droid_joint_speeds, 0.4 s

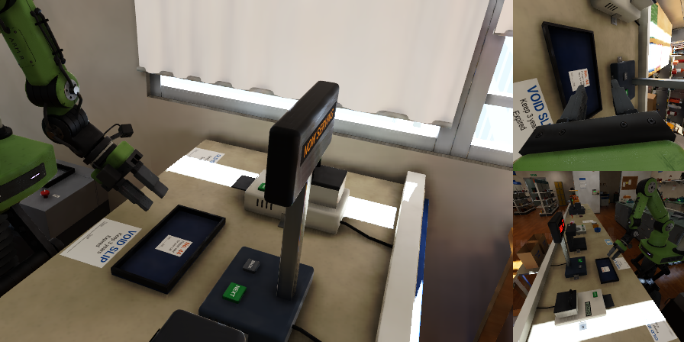R joints 0 38 11 137 -2 -42 86, 458 94 972, 71 21 -67, 67 6 74, 45. Torso joints 264. Camera 913 -547 1457, -30 83 -47, 93 37 6

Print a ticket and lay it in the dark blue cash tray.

[-0.05, -0.46, 0.01, -0.30, 0.08, 1.06, -0.09, 0.00, 0.000]
